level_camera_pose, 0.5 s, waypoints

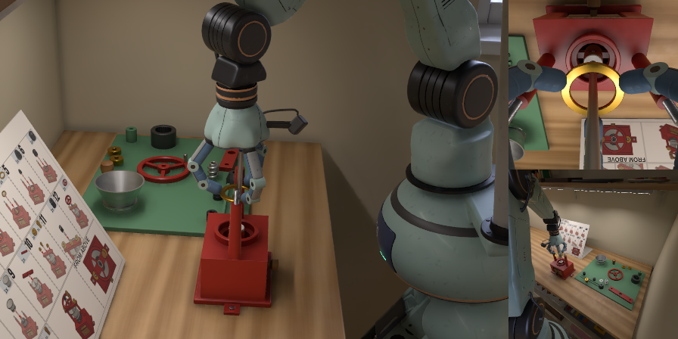R -3 533 1012, 4 100 1, -53 3 -85, 48, tips 0 -33 134, 27 16 133, -27 16 133. Base. Camera 692, 2 44 90, 100 -4 0
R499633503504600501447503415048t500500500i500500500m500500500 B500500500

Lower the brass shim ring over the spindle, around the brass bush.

R499633503504600501447503415059t500493507i506503508m493504508
